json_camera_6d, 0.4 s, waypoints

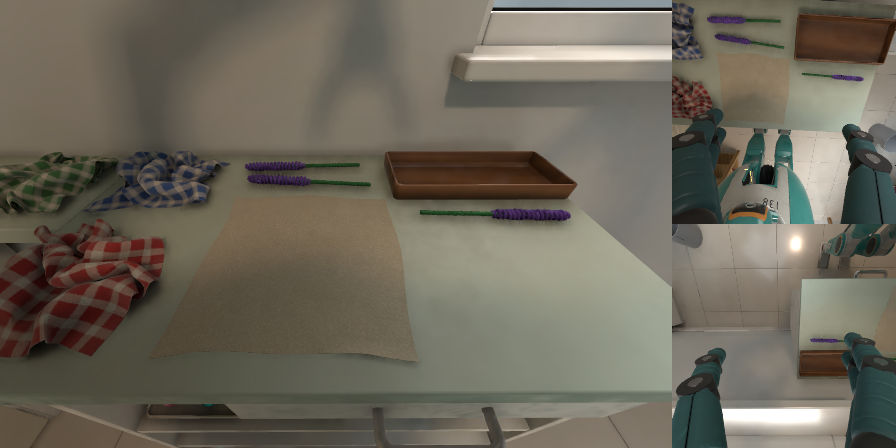R 450 -160 73, 0 73 69, -100 4 -3, 126, tips 0 -75 146, 12 74 147, -12 74 147. L 66 -214 135, 0 74 67, 100 0 0, 126, tips 0 75 145, 12 -74 147, -12 -74 147. Base. Head 0 42. Camera 1049, 0 -74 -67
{"right": {"position": [0.450, -0.160, 0.073], "rotation": [0.049, 0.687, -0.725, -0.999, 0.036, -0.033], "gripper": 0.126, "thumb": [0.000, -0.075, 0.146], "index": [0.012, 0.074, 0.147], "middle": [-0.012, 0.074, 0.147]}, "left": {"position": [0.066, -0.214, 0.135], "rotation": [-0.003, -0.669, 0.743, 1.000, -0.003, 0.002], "gripper": 0.126, "thumb": [0.000, 0.075, 0.145], "index": [0.012, -0.074, 0.147], "middle": [-0.012, -0.074, 0.147]}, "base": [0.000, 0.000, 0.000], "head": [-0.002, 0.733]}

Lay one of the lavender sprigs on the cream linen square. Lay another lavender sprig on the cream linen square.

{"right": {"position": [0.476, -0.136, 0.087], "rotation": [0.172, 0.695, -0.698, -0.984, 0.097, -0.146], "gripper": 0.126, "thumb": [0.000, -0.075, 0.146], "index": [0.012, 0.074, 0.147], "middle": [-0.012, 0.074, 0.147]}, "left": {"position": [0.066, -0.214, 0.134], "rotation": [-0.003, -0.669, 0.743, 1.000, -0.002, 0.002], "gripper": 0.126, "thumb": [0.000, 0.075, 0.145], "index": [0.012, -0.074, 0.147], "middle": [-0.012, -0.074, 0.147]}, "base": [0.000, 0.000, 0.000], "head": [-0.002, 0.733]}
